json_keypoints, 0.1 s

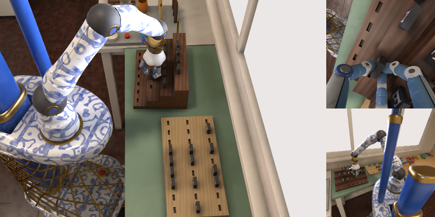R 277 390 94, -9 -2 -100, 94 33 -9, 7, tips 0 -16 146, 7 7 143, -6 7 144. Base. Camera 638 -535 1218, -19 55 -81, 94 33 1
{"arm": {"points": [287.7, 392.1, 213.7, 263.8, 385.5, 95.6, 289.2, 394.4, 93.0], "thumb": [0.0, -16.4, 146.4], "index": [6.6, 6.6, 143.2], "middle": [-5.9, 6.5, 143.8]}, "base": [0.0, 0.0, 0.000]}

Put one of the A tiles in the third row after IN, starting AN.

{"arm": {"points": [287.3, 392.1, 208.2, 266.8, 386.6, 89.7, 285.6, 393.2, 87.8], "thumb": [0.0, -3.6, 140.3], "index": [-1.1, -0.4, 137.6], "middle": [1.9, -1.5, 137.9]}, "base": [0.0, -0.1, 0.000]}
